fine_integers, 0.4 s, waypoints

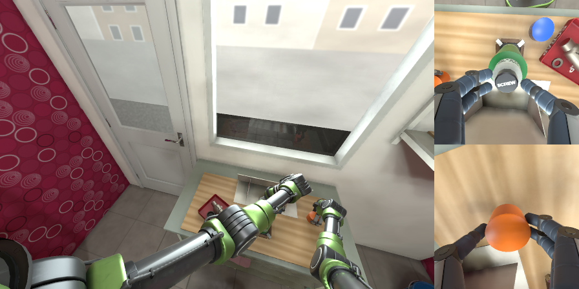R 576 -543 78, 0 0 -100, -93 36 0, 52, tips 0 -35 145, 12 34 146, -12 35 147. L 517 -236 257, -1 -5 -100, 23 97 -5, 42, tips 0 30 145, 12 -29 146, -12 -29 147. Base. Camera 119 2 1022, 75 6 -66, 8 -100 0
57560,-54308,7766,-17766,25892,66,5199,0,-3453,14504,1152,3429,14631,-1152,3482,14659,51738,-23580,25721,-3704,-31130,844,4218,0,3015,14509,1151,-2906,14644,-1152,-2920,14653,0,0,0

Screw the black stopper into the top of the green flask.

57551,-54287,7805,-17885,25792,61,3728,0,-2156,14208,1151,2386,14489,-1152,2292,14471,51698,-23429,25820,-291,-31394,827,4217,0,3000,14510,1152,-2917,14638,-1152,-2930,14647,-12,-47,-1
